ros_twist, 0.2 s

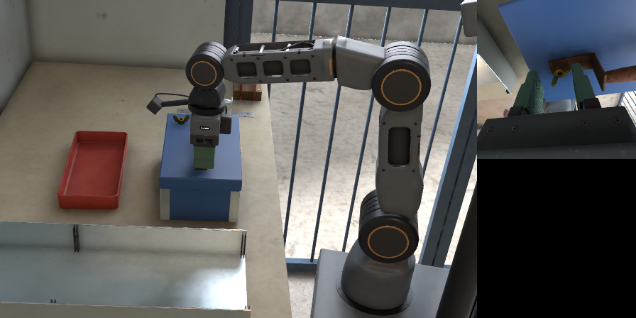R 431 -3 955, -1 1 -100, 16 -99 -1, 41. Base. Camera 212 1094 1648, 12 -84 -53, -98 -18 6

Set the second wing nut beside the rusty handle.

twist: {linear: {x: 0.020, y: -0.021, z: -0.031}, angular: {x: 0.00, y: 0.00, z: 0.00}}
gripper: {position: 0.041}
cmd_vel: {linear: {x: 0.000, y: 0.000}, angular: {z: 0.00}}
